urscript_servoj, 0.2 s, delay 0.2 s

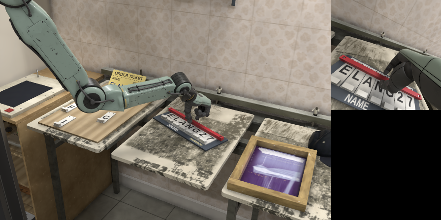R joints -15 19 73 20 -57 -16, 646 246 49, -3 18 -98, 88 47 6, 10, tips 20 35 148, 21 77 150, 8 52 89, -13 49 80. Torso joints 726. Base. Camera 294 -1087 800, 15 87 -46, 99 -16 1
servoj([-0.2552, 0.3384, 1.2814, 0.3541, -1.0000, -0.2772])
rq_move(232)
set_thumb([0.020, 0.035, 0.148])
set_index([0.021, 0.077, 0.150])
set_middle([0.008, 0.052, 0.089])
set_ring([-0.013, 0.049, 0.080])
set_torso([0.726])
set_base([0.000, 0.000, 0.0000])

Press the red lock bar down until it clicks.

servoj([-0.2495, 0.3130, 1.3249, 0.3518, -1.0369, -0.2823])
rq_move(233)
set_index([0.020, 0.077, 0.150])
